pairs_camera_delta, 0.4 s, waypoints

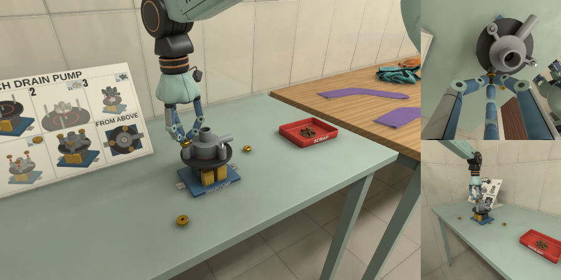R -64 -14 561, 6 86 50, 56 39 -73, 9, tips 0 -12 146, 11 6 146, -11 6 146. Camera 422, -5 -86 -51

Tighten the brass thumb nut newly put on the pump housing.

position x=+1 y=+8 z=+6 rotation rx=+0.6 ry=+10.8 rz=+6.4 grip=+1 index index_x=+0 index_y=+1 index_z=+1 middle middle_x=+0 middle_y=+0 middle_z=+0
